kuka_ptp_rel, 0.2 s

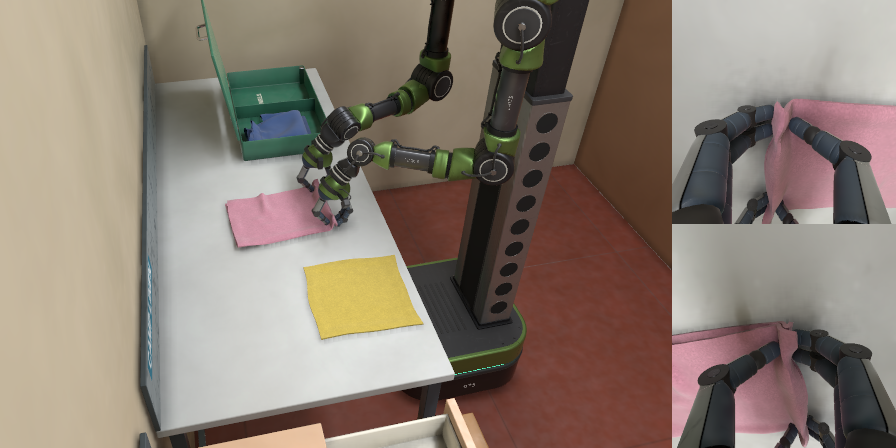R joints -24 -6 97 -21 -52 -149, 483 -84 816, 7 0 -100, -100 1 -7, 10, tips 0 -12 139, 12 15 143, -12 15 143. L joints -27 -6 98 -27 -55 -139, 471 76 816, 7 1 -100, 99 10 7, 14, tips 0 14 140, 12 -17 143, -12 -18 144. Torso joints 697. Base. Camera 789 1395 1953, -19 -74 -65, -97 24 1

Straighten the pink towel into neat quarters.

R: PTP_REL {A1 0.11, A2 0.22, A3 -0.40, A4 0.03, A5 0.20, A6 -0.05}
R: GRIP(0.0)
R: SET_thumb({thumb_x 0.0, thumb_y -3.6, thumb_z 3.4})
R: SET_index({index_x 0.0, index_y 1.6, index_z 2.3})
R: SET_middle({middle_x 0.0, middle_y 1.8, middle_z 2.4})
L: PTP_REL {A1 0.09, A2 0.20, A3 -0.40, A4 0.00, A5 0.22, A6 0.01}
L: GRIP(0.0)
L: SET_thumb({thumb_x 0.0, thumb_y 0.2, thumb_z 1.9})
L: SET_index({index_x 0.0, index_y 1.2, index_z 1.1})
L: SET_middle({middle_x 0.0, middle_y 2.1, middle_z 1.1})
